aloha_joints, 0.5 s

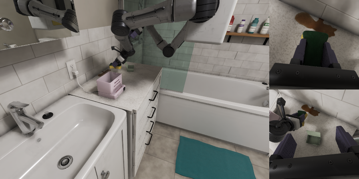R joints 27 9 -2 113 42 -96 162, 560 -168 1130, 52 56 -65, 68 -73 -9, 94. L joints 81 5 -126 80 36 -69 -57, 607 37 930, 69 22 -69, 30 -95 0, 38. Torso joints 553. Base. Camera 14 902 1306, 36 -78 -52, -90 -43 1
[1.407, 0.093, -2.203, 1.390, 0.629, -1.198, -1.002, 0.40, 0.470, 0.151, -0.032, 1.973, 0.736, -1.678, 2.825, 1.00, 0.553, 0.000, 0.000, 0.000]

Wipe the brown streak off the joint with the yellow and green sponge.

[1.348, 0.001, -2.149, 1.084, 0.635, -0.880, -1.346, 0.37, 0.472, 0.150, -0.032, 1.974, 0.737, -1.681, 2.827, 1.00, 0.552, 0.000, 0.000, 0.000]
